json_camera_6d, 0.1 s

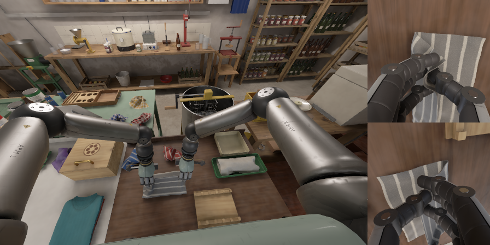R -2 301 677, -14 87 47, 11 48 -87, 0, tips 0 -5 144, 23 -5 144, 0 8 149, -23 -3 144. L -187 319 657, -5 88 47, -10 -48 87, 0, tips 0 8 145, 23 4 144, 0 -9 150, -23 4 144. Base. Camera 781, 0 -69 -73
{"right": {"position": [-0.002, 0.301, 0.677], "rotation": [0.985, 0.069, 0.160, 0.107, 0.484, -0.868], "gripper": 0.000, "thumb": [0.000, -0.005, 0.144], "index": [0.023, -0.005, 0.144], "middle": [0.000, 0.008, 0.149], "ring": [-0.023, -0.003, 0.144]}, "left": {"position": [-0.187, 0.319, 0.657], "rotation": [-0.994, -0.001, -0.109, -0.096, -0.476, 0.874], "gripper": 0.000, "thumb": [0.000, 0.008, 0.145], "index": [0.023, 0.004, 0.144], "middle": [0.000, -0.009, 0.150], "ring": [-0.023, 0.004, 0.144]}, "base": [0.000, 0.000, 0.000]}

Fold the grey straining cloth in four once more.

{"right": {"position": [-0.003, 0.298, 0.692], "rotation": [0.986, 0.067, 0.153, 0.105, 0.459, -0.882], "gripper": 0.000, "thumb": [0.000, 0.004, 0.140], "index": [0.023, -0.005, 0.144], "middle": [0.000, -0.005, 0.144], "ring": [-0.023, -0.004, 0.144]}, "left": {"position": [-0.188, 0.316, 0.672], "rotation": [-0.994, -0.004, -0.110, -0.096, -0.453, 0.887], "gripper": 0.000, "thumb": [0.000, -0.004, 0.139], "index": [0.023, 0.004, 0.144], "middle": [0.000, 0.005, 0.144], "ring": [-0.023, 0.005, 0.144]}, "base": [0.000, 0.000, 0.000]}
